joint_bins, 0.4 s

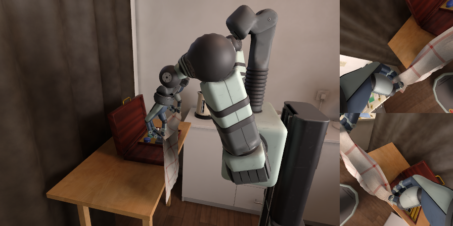R joints 170 27 58 125 59 -45 4, 332 -115 334, -34 0 -94, 94 0 -34, 1, tips 13 34 103, 18 48 105, 4 47 104, -11 44 102. L joints 161 21 67 121 68 -43 13, 340 87 319, -35 -1 -93, -93 -14 35, 0, tips 13 -36 103, 18 -48 105, 4 -47 104, -11 -43 102. Torso joints 720. Base. Camera 147 720 637, 24 -91 -34, -97 -25 1

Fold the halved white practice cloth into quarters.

114 130 134 129 134 134 127 1 128 128 128 128 128 128 128 128 128 128 128 128 120 127 126 129 125 131 130 0 128 128 128 128 128 128 128 128 128 128 128 128 128 128 128 128
